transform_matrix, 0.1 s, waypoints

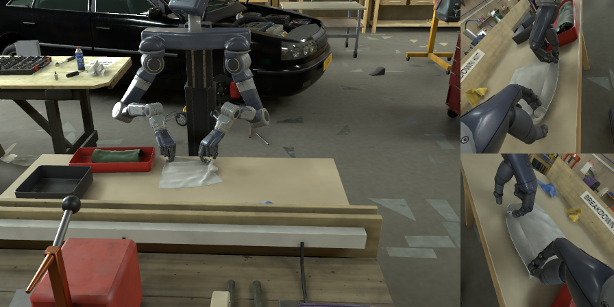R 408 -92 839, 0 0 -100, 82 57 0, 0, tips 15 41 125, 26 46 124, 8 51 125, -10 43 56, -22 42 51. L 409 87 848, 0 0 -100, -64 77 0, 40, tips 15 -19 124, 23 -75 126, 6 -75 125, -10 -40 66, -21 -39 59. Base. Camera 2263 274 1744, -90 -4 -43, -4 100 -1
right matrix: -0.569 0.822 0.002 0.408 0.822 0.569 0.003 -0.092 0.001 0.003 -1.000 0.839; gripper: 0.000; thumb: 0.015 0.041 0.125; index: 0.026 0.046 0.124; middle: 0.008 0.051 0.125; ring: -0.010 0.043 0.056; little: -0.022 0.042 0.051
left matrix: -0.771 -0.637 0.002 0.409 -0.637 0.771 -0.001 0.087 -0.001 -0.002 -1.000 0.848; gripper: 0.040; thumb: 0.015 -0.019 0.124; index: 0.023 -0.075 0.126; middle: 0.006 -0.075 0.125; ring: -0.010 -0.040 0.066; little: -0.021 -0.039 0.059
base: 0.000 0.000 0.000

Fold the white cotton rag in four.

right matrix: -0.564 0.826 0.002 0.408 0.825 0.564 -0.005 -0.092 -0.005 -0.001 -1.000 0.840; thumb: 0.019 0.071 0.110; index: 0.019 0.035 0.119; middle: 0.005 0.039 0.118; ring: -0.010 0.042 0.056
left matrix: -0.771 -0.637 0.000 0.410 -0.637 0.771 -0.005 0.091 0.003 -0.004 -1.000 0.863; little: -0.021 -0.039 0.060
base: 0.000 0.001 0.000
